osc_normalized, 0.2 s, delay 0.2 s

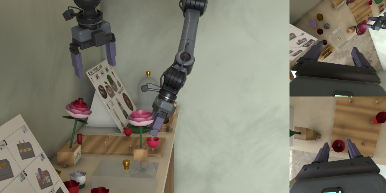R 237 -268 91, 39 13 -91, 31 -95 0, 56. L 352 106 382, 0 -32 -95, -72 -66 23, 94. Base. Camera 65 1270 565, 12 -97 -22, -99 -13 0

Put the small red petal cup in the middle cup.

[0.001, -0.003, -0.012, 0.000, 0.000, 0.000, -0.20, 0.000, 0.000, 0.000, 0.000, 0.000, 0.000, -1.00, 0.000, 0.000, 0.000]
